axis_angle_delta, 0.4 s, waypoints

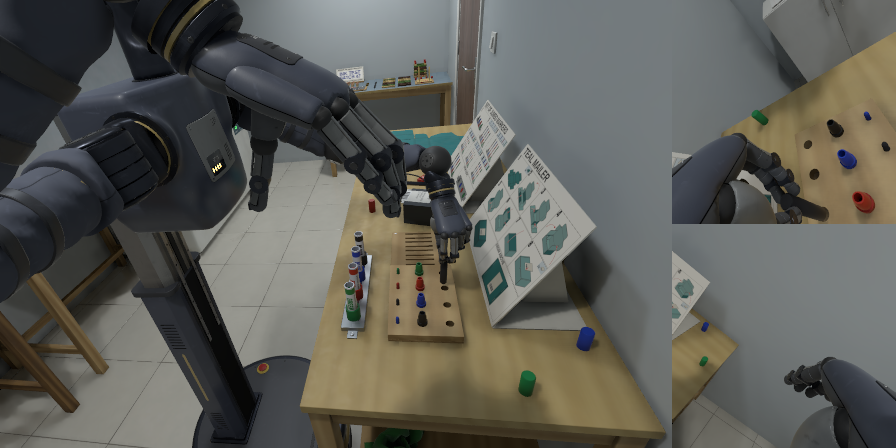R 410 -380 519, 0 0 -100, 100 0 0, 96, tips 15 -12 123, 21 106 124, 4 106 125, -13 107 122, -28 104 102. L 577 48 121, 1 0 -100, -23 97 0, 9, tips 15 -34 124, 24 -57 125, 6 -58 125, -10 -40 61, -21 -40 56. Base. Camera 475 -653 657, -17 84 -52, 98 12 -13

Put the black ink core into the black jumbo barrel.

right position: 0.0 0.0 0.0
left position: -5.7 3.3 5.9; rotation: 0.03 0.97 -0.24 0.1; gripper: 0.0; thumb: 0.1 -1.0 -0.3; index: -0.1 0.5 -0.2; middle: 0.0 0.5 -0.2; ring: 0.0 0.0 -0.3; little: 0.0 -0.1 -0.3
base: 0.0 0.0 0.0
